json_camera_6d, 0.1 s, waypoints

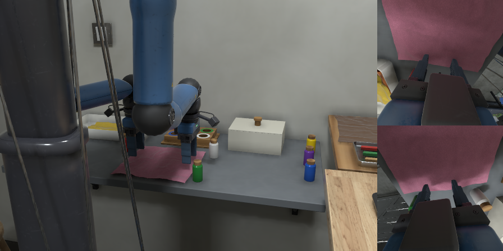R 2 100 1300, 1 95 32, 28 -31 91, 56. L -180 81 1365, 2 94 33, -28 32 -91, 56. Base. Camera 1360, -1 -95 -33
{"right": {"position": [0.002, 0.100, 1.300], "rotation": [-0.960, -0.080, 0.267, 0.278, -0.313, 0.908], "gripper": 0.056}, "left": {"position": [-0.180, 0.081, 1.365], "rotation": [0.960, 0.077, -0.271, -0.281, 0.318, -0.905], "gripper": 0.056}, "base": [0.000, 0.000, 0.000]}

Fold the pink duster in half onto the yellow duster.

{"right": {"position": [0.002, 0.108, 1.302], "rotation": [-0.963, -0.075, 0.260, 0.270, -0.324, 0.907], "gripper": 0.056}, "left": {"position": [-0.179, 0.088, 1.366], "rotation": [0.962, 0.080, -0.261, -0.273, 0.329, -0.904], "gripper": 0.056}, "base": [0.000, 0.000, 0.000]}
